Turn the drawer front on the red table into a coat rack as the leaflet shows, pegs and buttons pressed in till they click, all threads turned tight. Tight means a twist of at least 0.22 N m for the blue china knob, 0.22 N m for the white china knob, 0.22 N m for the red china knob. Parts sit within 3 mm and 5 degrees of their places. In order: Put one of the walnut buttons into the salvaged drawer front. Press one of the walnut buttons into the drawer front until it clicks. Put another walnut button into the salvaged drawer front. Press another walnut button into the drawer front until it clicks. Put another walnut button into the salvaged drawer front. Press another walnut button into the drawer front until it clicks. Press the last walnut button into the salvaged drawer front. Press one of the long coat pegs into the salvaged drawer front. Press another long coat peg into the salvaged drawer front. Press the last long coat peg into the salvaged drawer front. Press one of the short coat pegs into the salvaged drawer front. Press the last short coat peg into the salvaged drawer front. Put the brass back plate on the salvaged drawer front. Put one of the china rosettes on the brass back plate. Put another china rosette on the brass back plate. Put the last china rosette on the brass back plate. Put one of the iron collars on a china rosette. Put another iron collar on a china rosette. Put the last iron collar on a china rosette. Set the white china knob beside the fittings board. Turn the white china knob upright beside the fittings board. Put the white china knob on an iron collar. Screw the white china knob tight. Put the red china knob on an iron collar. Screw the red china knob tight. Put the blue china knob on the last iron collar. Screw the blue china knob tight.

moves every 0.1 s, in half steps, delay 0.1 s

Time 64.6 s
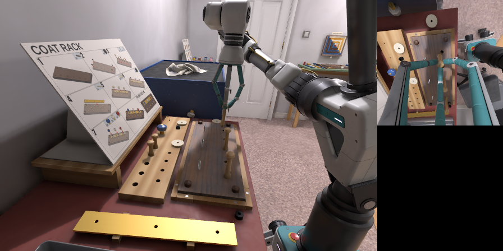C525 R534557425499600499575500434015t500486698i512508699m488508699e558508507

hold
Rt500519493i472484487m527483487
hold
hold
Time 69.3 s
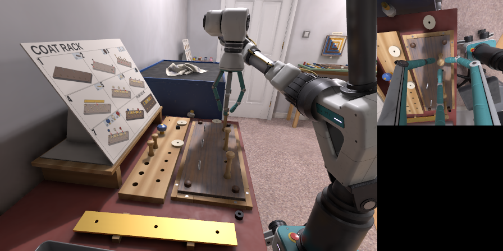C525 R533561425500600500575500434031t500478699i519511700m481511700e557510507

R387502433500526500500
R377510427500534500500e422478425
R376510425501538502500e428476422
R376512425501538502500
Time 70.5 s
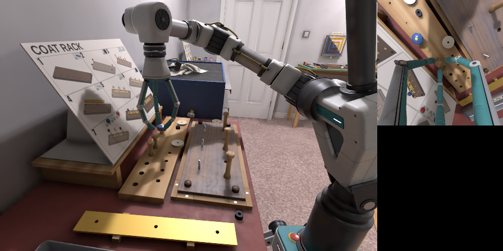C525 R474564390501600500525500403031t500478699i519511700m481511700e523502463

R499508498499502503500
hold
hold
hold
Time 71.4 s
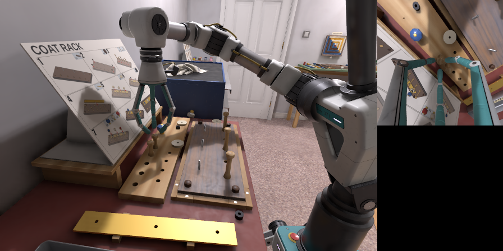C525 R473567390500600500523500403031t500478699i519511700m481511700e523503464

R503522498t500505500i495498500m505497500
R503514498t500505500i495498500
Rt500505500i495497500m505497500
Rt500505500i496497500m505497500
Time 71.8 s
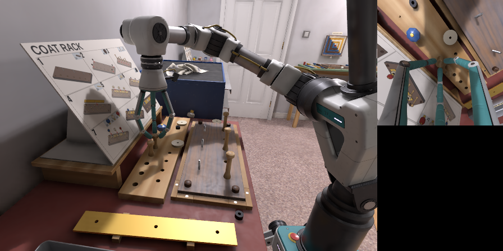C525 R473572390500600500523500403021t500483700i514509700m486508700e523504464

Rt500501500i499499500m501499500
Rt500506497i492495496m509495496
Rt500512495i484490493m517491493
R501496497t500519493i476486489m524486489
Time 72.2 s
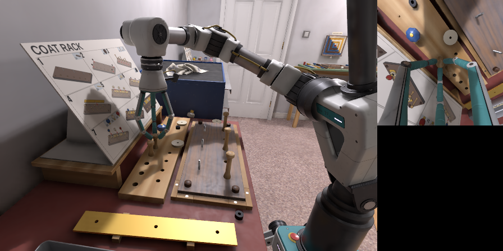C525 R473572390500600500523500403018t500485700i513508700m487508700e523504464

R502480499t500521492i473485487m526485487
R507462500m527484487
R535452507
R566454516i473484487
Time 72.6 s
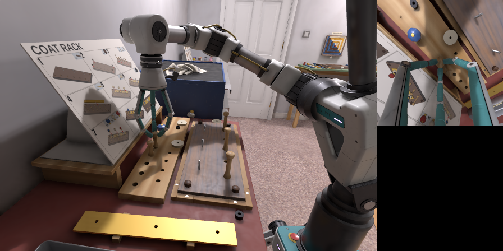C525 R474568390500600500523500403015t500486698i512508699m488507699e524502465

R600468526500496500500
R621482534500490500500
R632494537499482498500
R637498537501476497500e549504573
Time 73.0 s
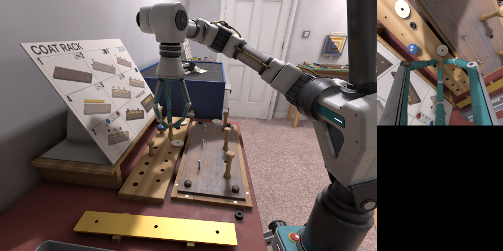C525 R491563395499600500527500404015t500486698i512507699m488507699e531500477

R637498537501474497500e550504568
R637498537501472497500e553506569
R634496536501472497500
R626498534501472497500
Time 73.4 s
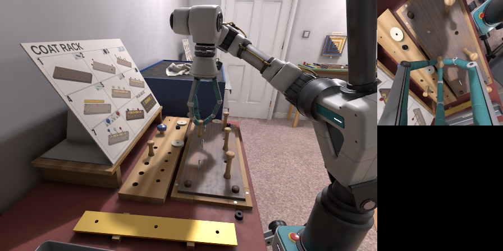C525 R515563402499600499542500409015t500486698i512507699m488507699e541501489

R598502527501476497500
R569504517501482497500
R537508508
R516510500
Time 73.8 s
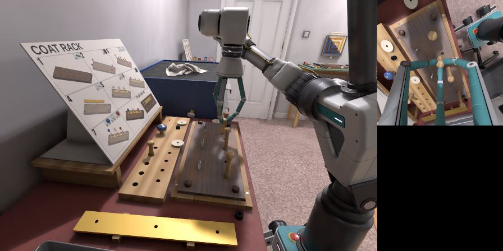C525 R531564408499600499554500416015t500486698i512507699m488507699e546502495

hold
hold
R502498499500498500500
R502498499
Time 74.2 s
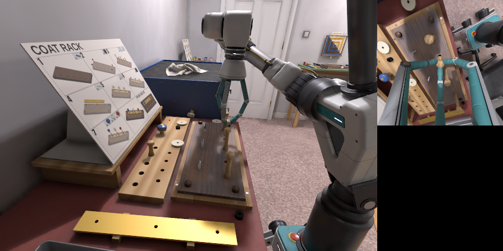C525 R532565408500600500554500416015t500486698i512507699m488507699e545503495

Rt500519493i472485487m527483487
hold
R503504498
R503510498
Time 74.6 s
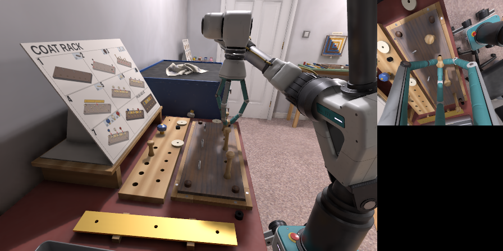C525 R532565408500600500555499417015t500486698i512508699m488507699e545503495

R503514498
R502514499
R502512499
R502510499
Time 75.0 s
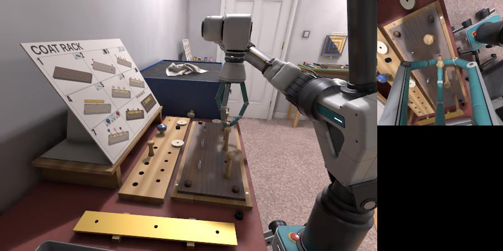C525 R532568408500600500555499417015t500486698i512508699m488507699e545504495

hold
R502502496
hold
hold
